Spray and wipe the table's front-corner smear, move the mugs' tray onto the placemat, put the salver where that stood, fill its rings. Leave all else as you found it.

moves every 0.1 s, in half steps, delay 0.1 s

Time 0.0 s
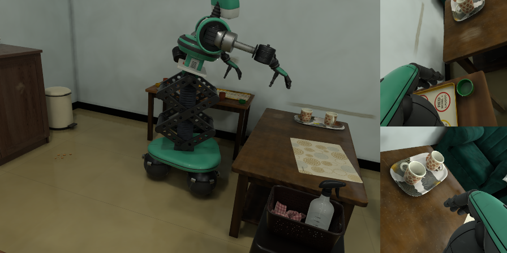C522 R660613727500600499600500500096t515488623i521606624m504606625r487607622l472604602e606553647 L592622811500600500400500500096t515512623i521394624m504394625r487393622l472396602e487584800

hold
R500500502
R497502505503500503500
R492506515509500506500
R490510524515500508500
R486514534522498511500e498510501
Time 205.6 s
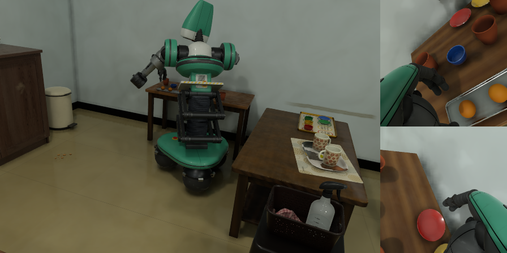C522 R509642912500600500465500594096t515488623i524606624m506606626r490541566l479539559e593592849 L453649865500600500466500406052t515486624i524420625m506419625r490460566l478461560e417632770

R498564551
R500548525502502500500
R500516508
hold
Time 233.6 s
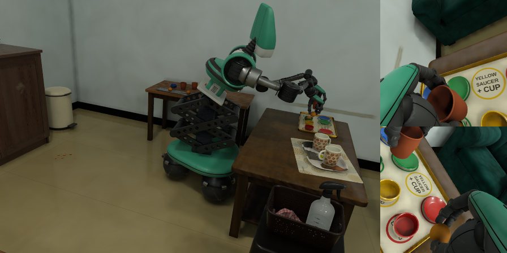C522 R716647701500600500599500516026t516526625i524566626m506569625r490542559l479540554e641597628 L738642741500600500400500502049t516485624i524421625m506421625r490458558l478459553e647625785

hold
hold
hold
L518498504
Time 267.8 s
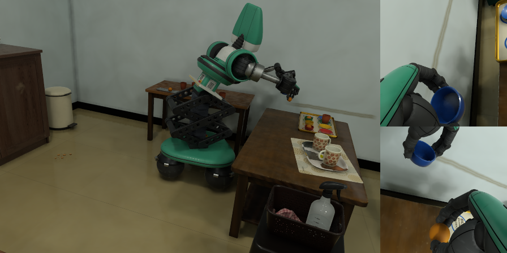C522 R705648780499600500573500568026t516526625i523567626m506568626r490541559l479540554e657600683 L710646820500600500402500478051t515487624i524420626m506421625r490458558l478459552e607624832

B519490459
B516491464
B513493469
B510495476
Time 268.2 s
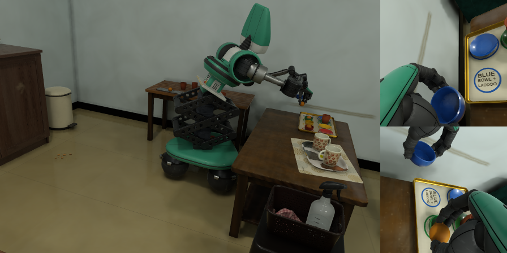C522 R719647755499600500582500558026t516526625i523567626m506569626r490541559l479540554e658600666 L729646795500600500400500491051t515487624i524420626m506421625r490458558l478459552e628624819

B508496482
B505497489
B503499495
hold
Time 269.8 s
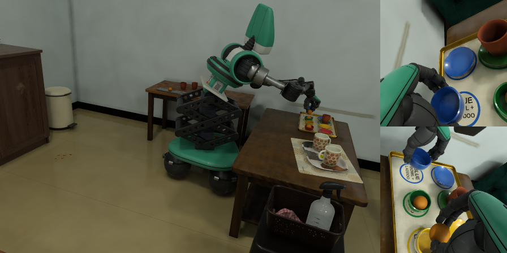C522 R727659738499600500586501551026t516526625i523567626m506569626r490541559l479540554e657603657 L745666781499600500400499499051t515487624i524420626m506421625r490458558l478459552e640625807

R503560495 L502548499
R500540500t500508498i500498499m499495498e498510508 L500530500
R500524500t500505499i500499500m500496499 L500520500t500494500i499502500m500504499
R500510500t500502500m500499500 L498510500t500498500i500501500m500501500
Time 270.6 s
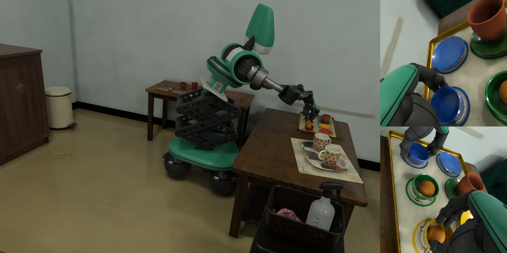C522 R728672737500600500587500550028t516525625i524568626m506569626r490541559l479540554e655609659 L746677781500600500400500500055t515489624i524419626m506420625r490458558l478459552e639626803

R500498498t500498500m500501500r500499504 Li500498500
Rr500499505 Li500499500m500498500r500500502l500500502
R500498500r500499503l500500502 Lt500502500i500498500m500496500r500500504l500500503
Rr500500502 Lt500506500i500494500m500492500l500501503
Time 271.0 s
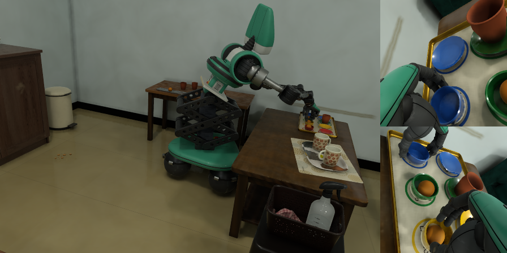C522 R728672737500600500587500550033t515523625i524570626m506571626r490540563l478540556e655609659 L746677781500600500400500500058t515490624i524417626m506418625r490458558l478459553e639626803

R500496500t500498500i500501500m500501500r500500502l500500502 L500496500r499500503
R500488500t500497500i500503500m500502500 Lm500496500l500500502
R500484500l500500501 Lr500500502l500500502
R498488500l501500501 Lr500500502
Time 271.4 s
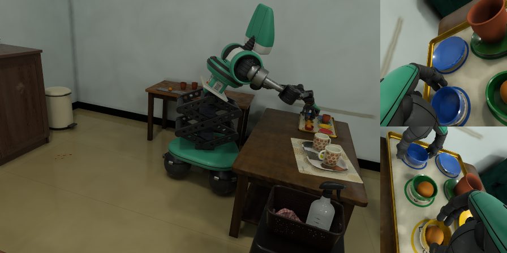C522 R728670737500600500587500550036t515521625i524572626m506572626r490540566l478540558e655609658 L746676781500600500400500500070t515496624i524411626m506410625r489458562l478460556e639626804

Ll500500502
Lr500501501l501500501
Rl500499501 Lr500501501
R500496500t500499500i500501500m500502500 L500496500l501501501
R500476500 L500476500r500501501
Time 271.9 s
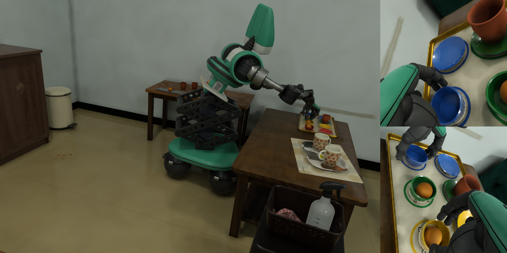C522 R728669737500600500587500550038t515520625i524573626m506573626r490540566l479540559e655608658 L746676781500600500400500500071t515496624i524411626m506410625r490459565l479460558e639626804

R497450497500504500500 L498448501500502500500t500501500i500498500m500499500
R487424493500512500500t500494500i500506500m500506500 L494422507500504500500r500501501
R475414484500522500500t500498500i500501500m500501500 L489406512500508500500t500502500i500498500m500498500
R454430467500528502500t500494499i500506499m500505499e492474453 L480406526500510502500
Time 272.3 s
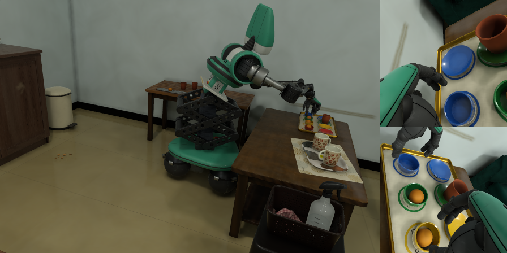C522 R727657735501600500590499544045t515517625i524577626m506577626r490540566l478539559e656605655 L745664782500600500400500502073t515497624i524409626m506409625r490460566l479461559e640625806

R435456452500528502500t500490499i500509499m500509499 L468418540500510502500
R423480443500528502500t500486500i500514500m500514500 L453448559500510502500e469496563
R420496440500526502500t500489500m500511500 L443476575500510502500
R433500452498520501500 L438492582500508502500
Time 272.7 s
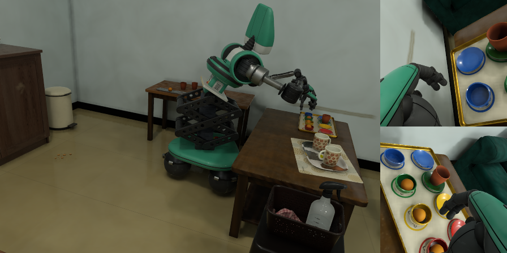C522 R715649727501600501596499527063t515508624i524586625m507586625r490540566l478539559e652602643 L738650790500600500400500509075t515498624i524409626m506408625r490460566l479461559e636623816

R449500463498514501500 L437498584500508500500
R472500479500508502500 L437502584500510502500
L438500580500508502500
L450500566500506502500
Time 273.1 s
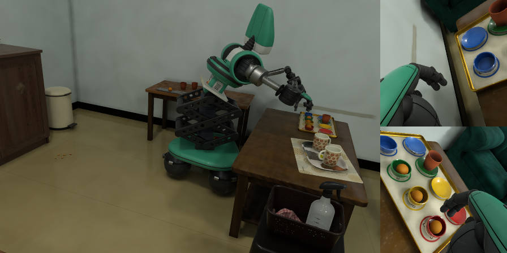C522 R704649718500600500599500516074t515502624i524591626m507592625r490540566l478539559e646603635 L723649810500600500401500516075t515498624i524409626m506408625r490460566l479461559e622624831

L464500549500506502500
L480498526
R498500500
L500500502
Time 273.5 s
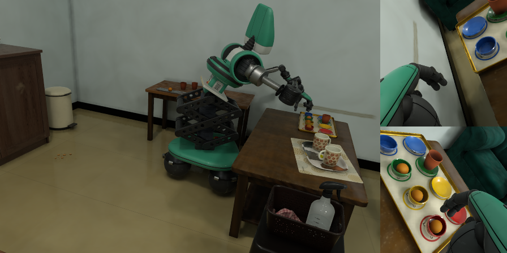C522 R704649718500600500599500516074t515502624i524591626m507592625r490540566l478539559e646603635 L717649819500600500402500520075t515498624i524409626m506408625r490460566l479461559e614623838

hold
hold
B498500505
B494500513
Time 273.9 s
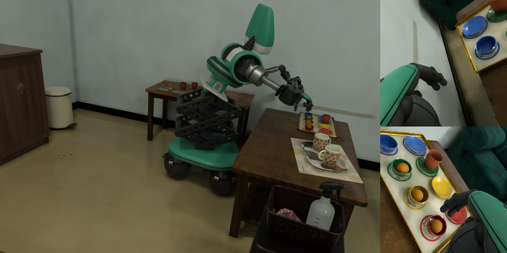C522 R703649718500600500599500516074t515502624i524591626m507592625r490540566l478539559e646603635 L717649819500600500402499519075t515498624i524409626m506408625r490460566l479461559e614623838

B490500523
R498496501 B486500531
B482500540
B479500548
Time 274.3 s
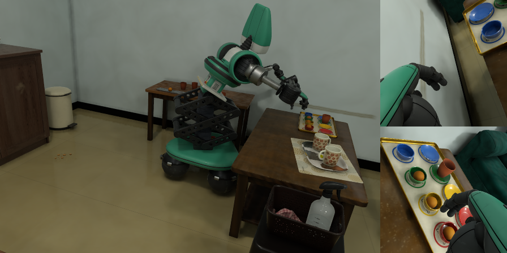C522 R699649730500600500597500523074t515502624i524591626m507592625r490540566l478539559e648603641 L704649832499600500401499512075t515498624i524409626m506408625r490460566l479461559e603623841

L498498500 B476500556
B473499562
B470499567
B468499572
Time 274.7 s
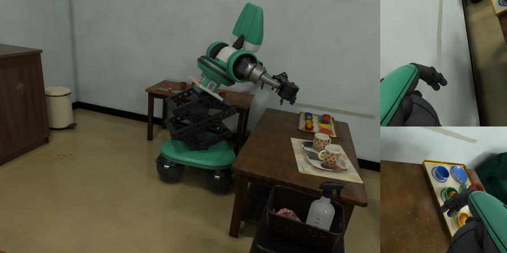C522 R688649752500600500593500538074t515502624i524591626m507592625r490540566l478539559e651603657 L678649853499600500400499496075t515498624i524409626m506408625r490460566l479461559e573623847

B466499576
B465498579
B465498580
B465498581
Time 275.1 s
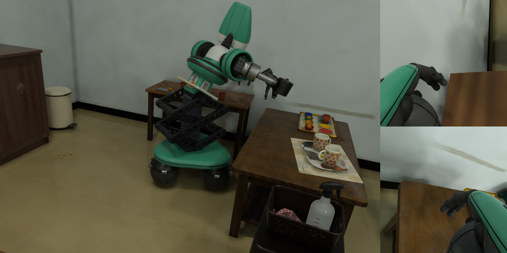C522 R664649781500600500582500558074t515502624i524591626m507592625r490540566l478539559e650603680 L631649877499600500403499474075t515498624i524409626m506408625r490460566l479461559e531623847

B465499580
B466499578
B467499575
B469499571
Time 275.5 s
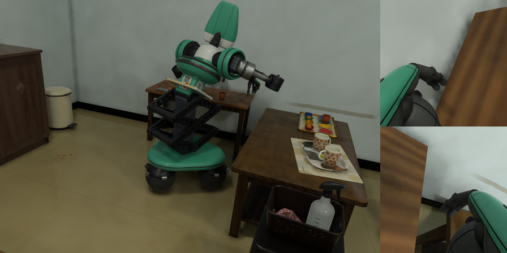C522 R633649805500600500565500576074t515502624i524591626m507592625r490540566l478539559e644603704 L578649890500600500413500451075t515498624i524409626m506408625r490460566l479461559e488623837

B471499566
B474499560
B477499553
B480500546
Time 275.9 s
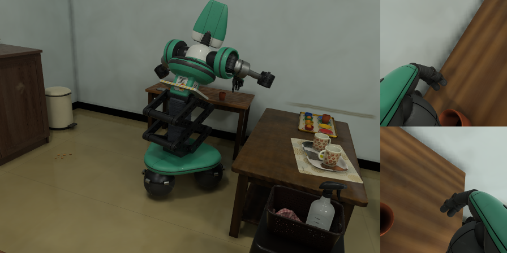C522 R604649818500600500548500588074t515502624i524591626m507592625r490540566l478539559e635603722 L532649891500600500424500434075t515498624i524409626m506408625r490460566l479461559e455623820

B483500538
B487500529
B491500520
L502500500500500500500 B496500510
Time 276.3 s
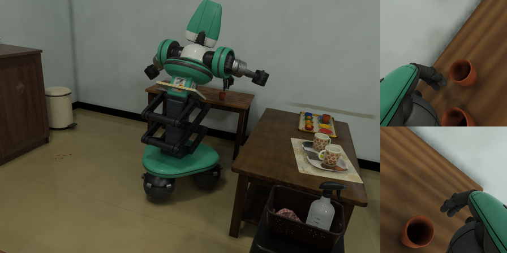C522 R584649823500600500537500593074t515502624i524591626m507592625r490540566l478539559e627603731 L504649886500600500433500425075t515498624i524409626m506408625r490460566l479461559e437623808

hold
hold
hold
hold
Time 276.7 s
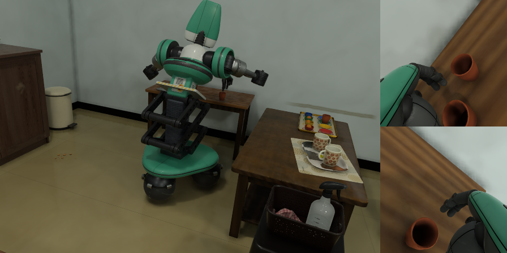C522 R583649824500600500536500593074t515502624i524591626m507592625r490540566l478539559e626603733 L502649886500600500434500425075t515498624i524409626m506408625r490460566l479461559e435623806

R486522505500498500500t500502500i500498500m500498500 L490520498500498500500t500498500i500501500m500502500
R474546513500496500500t500506500i500499500r500500499 L482540496500496500500t500496500
R481550510t500503500r501500500 L486550497t500492500i500502500m500504500r500500497l500500498
R493540503t500505500i500496500m500495500r501500500 L494546499t500496500i500503500m500504500r500500501l500500501
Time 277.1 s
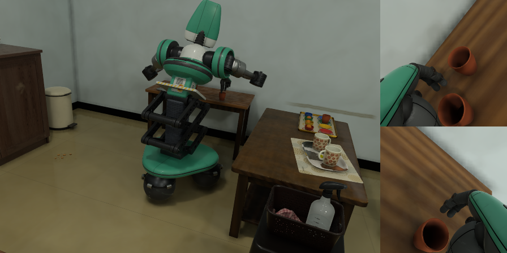C522 R579655826500600500534500594070t515506624i524590626m507590625r490540566l478539559e624606734 L500655885500600500436500424071t515495624i524409626m506410625r490460566l479461559e433624804

R500532498r500500501 L499536498t500496500i500504500m500505500r500500501l500500501
R500526498t500503500i500496500m500495500r499500500 L500524500i500504500m500504500
R498514500t500502500i500500499m500499500 L500514500i500504500
Rt500507500i500498500m500497500r500500498l501500499 Lt500497500i500501500l501500499
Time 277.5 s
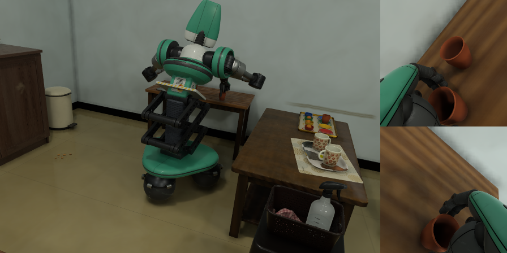C522 R579662825500600500534500594062t515509624i524586626m506585625r490540566l478539559e623609734 L500662885500600500436500424061t515491624i524414626m506415625r490460566l478461560e433626802

R500500500t500501500i500499500m500499500r501500500l501500500 Lt500493500i500502500m500503500r500500497l501500497
Rt500501500i500496500m500497500r500500501 Lt500498500i500504500r500499500l501500500
Rt500505500i500492500m500493500r500500501l500500501 Lt500494500i500509500m500508500r500500501l500500501
Rt500511500i500488500m500488500 Lt500491500i500511500m500512500
